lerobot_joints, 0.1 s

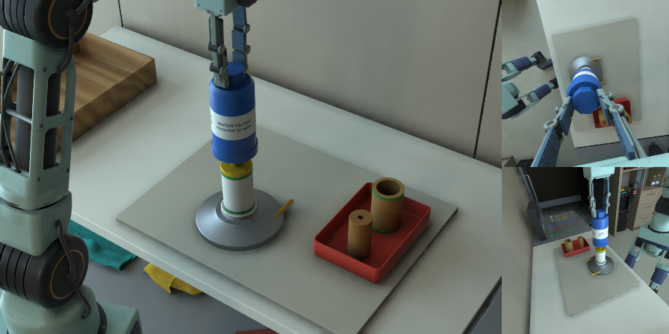R joints 13 13 -8 82 2 86 -95, 463 -153 362, -1 0 -100, 96 -27 -1, 46. Torso joints 366. Base. Camera -664 -538 1116, 74 23 -63, 27 -96 -4
{"j1.pos": 12.7, "j2.pos": 12.6, "j3.pos": -8.1, "j4.pos": 81.9, "j5.pos": 1.6, "j6.pos": 86.3, "j7.pos": -94.9, "grip.pos": 33, "t1.pos": 366.4, "forward.pos": 0.0, "left.pos": 0.0, "turn_left.pos": 0.0}

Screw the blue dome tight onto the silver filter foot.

{"j1.pos": 13.0, "j2.pos": 12.7, "j3.pos": -7.9, "j4.pos": 82.4, "j5.pos": 1.8, "j6.pos": 85.9, "j7.pos": -97.2, "grip.pos": 27, "t1.pos": 366.4, "forward.pos": -0.1, "left.pos": 0.1, "turn_left.pos": 0.0}
